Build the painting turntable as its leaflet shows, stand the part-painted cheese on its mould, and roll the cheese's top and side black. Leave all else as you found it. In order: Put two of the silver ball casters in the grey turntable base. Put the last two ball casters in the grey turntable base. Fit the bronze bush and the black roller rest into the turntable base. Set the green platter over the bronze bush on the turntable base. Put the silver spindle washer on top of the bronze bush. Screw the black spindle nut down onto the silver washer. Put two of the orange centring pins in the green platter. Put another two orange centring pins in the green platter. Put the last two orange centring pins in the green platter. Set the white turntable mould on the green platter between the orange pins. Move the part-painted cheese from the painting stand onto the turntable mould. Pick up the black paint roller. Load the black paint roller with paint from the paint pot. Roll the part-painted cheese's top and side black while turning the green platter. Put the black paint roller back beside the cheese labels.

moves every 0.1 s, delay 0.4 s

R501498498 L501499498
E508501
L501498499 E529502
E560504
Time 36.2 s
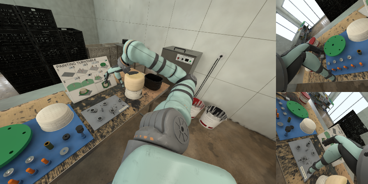C537 R476567353500600500405500531080t513490603i518589604m503590605e565553346 L402568266500600500595500469080t513510603i518411604m503410605e406535186 E428535

E593506
E621508
E640509
E649509
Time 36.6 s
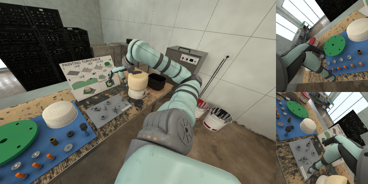C537 R489567355500600500409500541080t513490603i518589604m503590605e578553338 L406568276500600500591500460080t513510603i518411604m503410605e402534196 E434536

E647509
E634509
E610507
E578505
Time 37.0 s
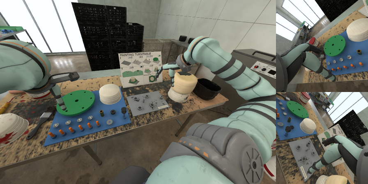C542 R560565342500600500445500583080t513490603i518589604m503590605e625551280 L447566320500600500555500417080t513510603i518411604m503410605e401533255 E466538

E544503
hold
hold
hold
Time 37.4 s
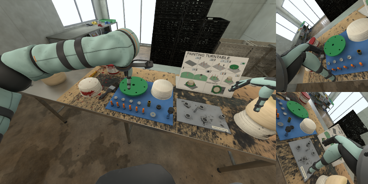C545 R606565302500600500490500599080t513490603i518589604m503590605e635550217 L496565335500600500510500401080t513510603i518411604m503410605e425532299 E494540

hold
hold
hold
B500500498
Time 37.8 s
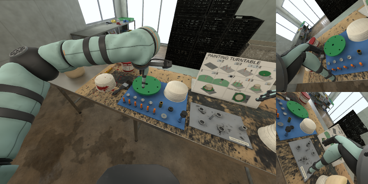C545 R613564291500600500500500600080t513490603i518589604m503590605e633550203 L507565335500600500500500400080t513510603i518411604m503410605e433532306 E500540

B502499489
B506496474
B509494459
R502500501 B512492447
B514491437
B515490432
